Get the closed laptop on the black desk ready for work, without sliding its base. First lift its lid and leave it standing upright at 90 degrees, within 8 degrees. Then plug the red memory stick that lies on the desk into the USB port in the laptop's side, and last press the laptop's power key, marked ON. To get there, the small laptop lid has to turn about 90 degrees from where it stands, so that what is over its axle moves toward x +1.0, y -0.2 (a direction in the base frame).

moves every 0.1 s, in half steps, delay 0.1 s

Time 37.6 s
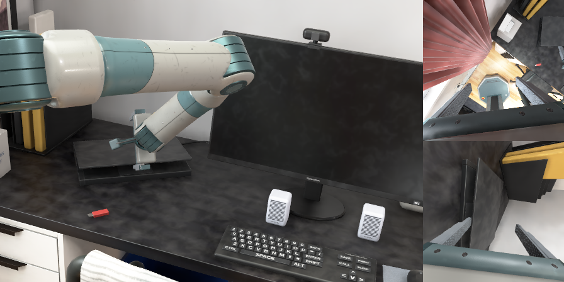C526 R459686620476551582486414549128e513589521 L346600533500600500590500544128e282517479

R493494520
R495472514
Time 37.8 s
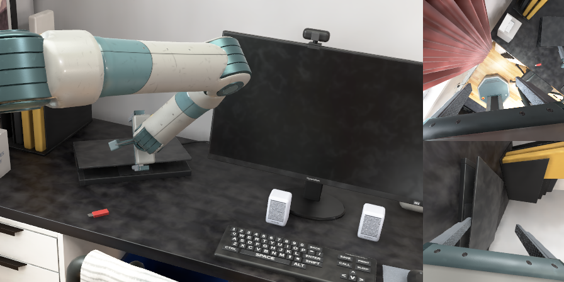C526 R459687623475551583486414549128e512590522 L346600533500600500590500544128e282517479

R496448511
R495426514
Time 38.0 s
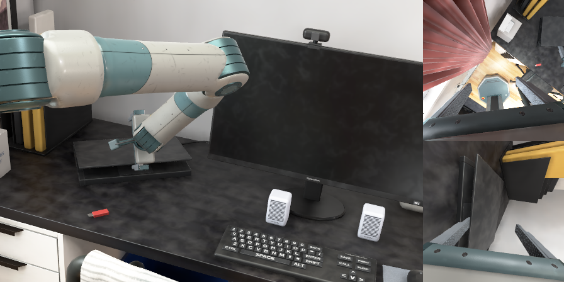C526 R458686623475551582486414549128e512589522 L346600533500600500590500544128e282517479

R495416516504500499500
R493410520506500501500
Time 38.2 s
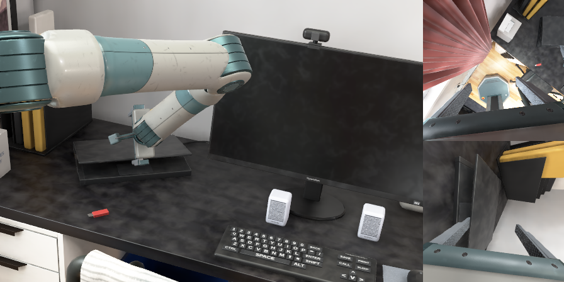C526 R458681624476551582486414549128e514586521 L346600533500600500590500544128e282517479

R492406523510500503500
R490404527514500505500
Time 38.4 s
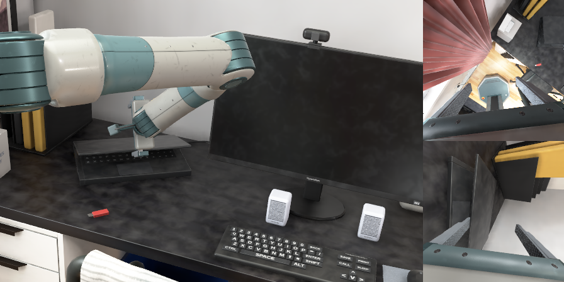C526 R458675626476550583486414548128e515584519 L346600533500600500590500544128e282517479

R490404530516500505500
R488406534518500504500
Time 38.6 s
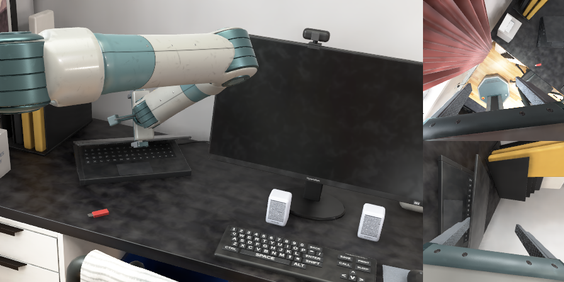C526 R457668628475547584487412545128e516583518 L346600533500600500590500544128e282517479

R487410540518500504500
R485414544518500504500
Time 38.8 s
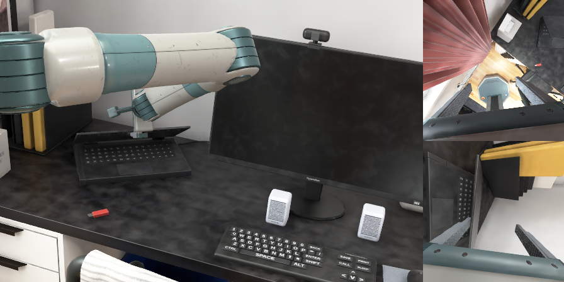C526 R456661631474543586488410541128e516582518 L346600533500600500590500544128e282517479

R483418550519500506500
R481424554519500506500
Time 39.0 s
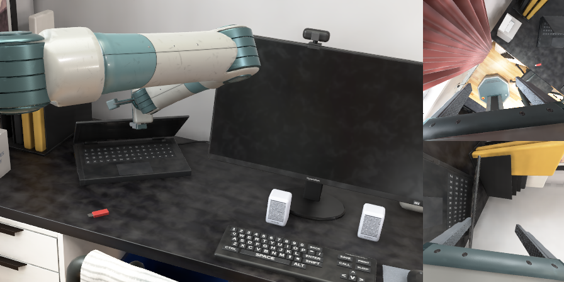C526 R455655635474539588489408537128e516581519 L346600533500600500590500544128e282517479

R480430560519500506500
R481436564519500506500e469504536
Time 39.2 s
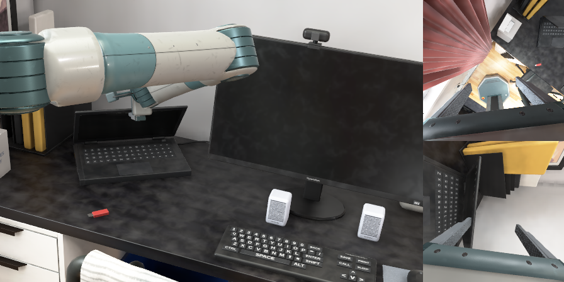C526 R454649640473534590490406533128e514582520 L346600533500600500590500544128e282517479

R479442568519500506500
R477450572519500506500
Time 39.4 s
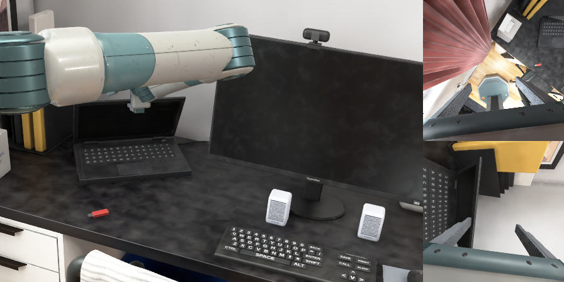C526 R452644645473529592492404528128e512582523 L346600533500600500590500544128e282517479

R475458576518500504500
R475468576518500504500
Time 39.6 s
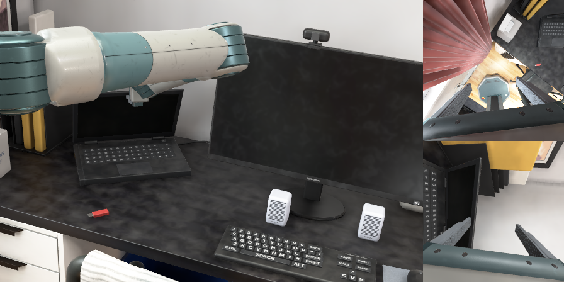C526 R450641651472525593493403524128e509583526 L346600533500600500590500544128e282517479

R477476570
R480484563
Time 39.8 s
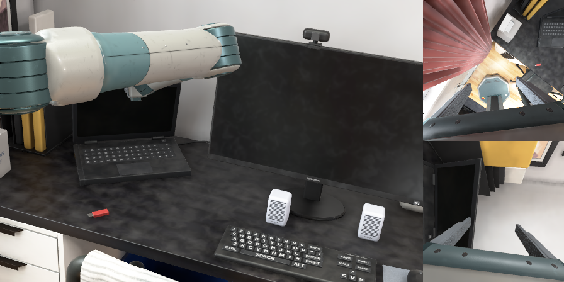C526 R448638658472520594494402519128e505585530 L346600533500600500590500544128e282517479

R483488550
R486492541
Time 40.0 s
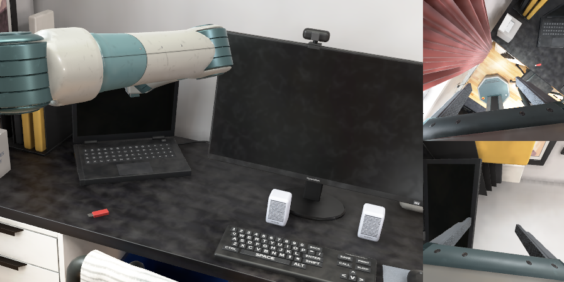C526 R447638663472519594495402518128e502586533 L346600533500600500590500544128e282517479

R489494526
R494494512
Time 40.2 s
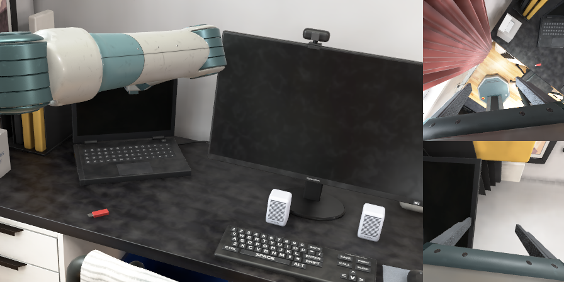C526 R446637666472519594495402518128e499587534 L346600533500600500590500544128e282517479

hold
hold
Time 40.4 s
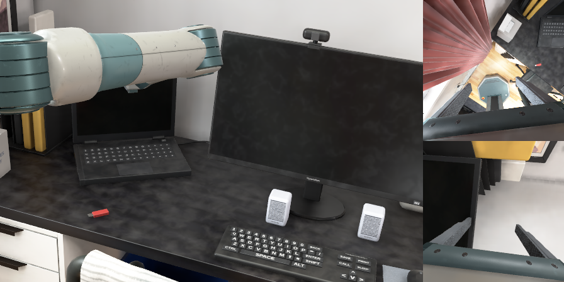C526 R446637667472519594495402518128e499587535 L346600533500600500590500544128e282517479

hold
R504494475
